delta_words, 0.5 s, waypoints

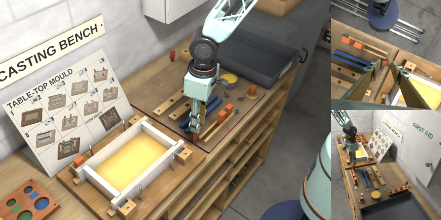R 115 871 828, 0 100 0, -43 0 -90, 43. Camera 996, 0 70 72, 100 0 0

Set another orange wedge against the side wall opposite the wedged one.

R down 30 away 1 tipaway 0
